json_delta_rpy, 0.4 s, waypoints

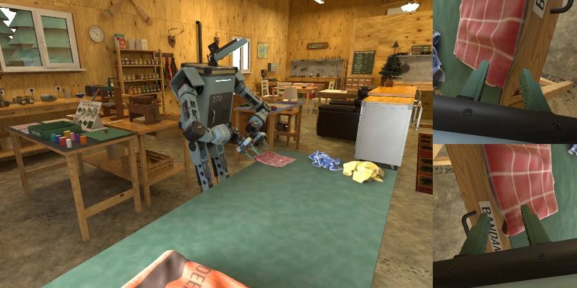R 400 -58 821, 72 23 -66, 67 0 74, 45. L 402 70 820, 71 -30 -64, -67 0 -74, 45. Base. Camera 1150 -1436 1374, -59 76 -29, 79 61 -2

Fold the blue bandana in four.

{"right": {"position": {"x": -39.9, "y": -4.3, "z": 17.8}, "rotation": {"roll": 0.3, "pitch": 3.3, "yaw": -1.9}, "grip": 0.44}, "left": {"position": {"x": -39.3, "y": 1.9, "z": 18.0}, "rotation": {"roll": 0.0, "pitch": 3.6, "yaw": 2.0}, "grip": 0.44}}
